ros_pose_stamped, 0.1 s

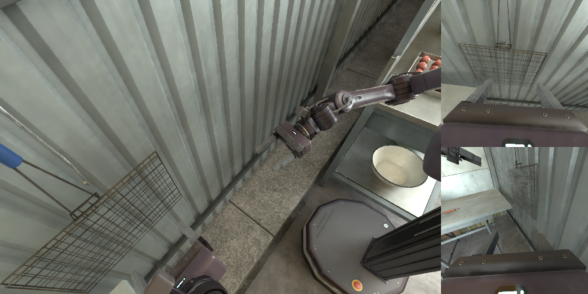R 460 275 1023, 30 91 -27, 94 -33 -8, 70. L 445 646 1188, 86 0 -51, 1 -100 2, 96. Camera 285 608 1616, 43 -38 -82, -75 -66 -9
right_pose: {position: {x: 0.4597, y: 0.2748, z: 1.0231}, orientation: {x: -0.664, y: -0.440, z: -0.474, w: 0.374}}
right_gripper: {position: 0.0700}
left_pose: {position: {x: 0.4448, y: 0.6459, z: 1.1882}, orientation: {x: 0.870, y: 0.008, z: 0.493, w: 0.007}}
left_gripper: {position: 0.0960}

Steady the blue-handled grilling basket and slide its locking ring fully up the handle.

right_pose: {position: {x: 0.4783, y: 0.3092, z: 1.0163}, orientation: {x: -0.669, y: -0.453, z: -0.457, w: 0.373}}
left_pose: {position: {x: 0.4862, y: 0.6805, z: 1.1794}, orientation: {x: 0.841, y: 0.005, z: 0.541, w: 0.004}}
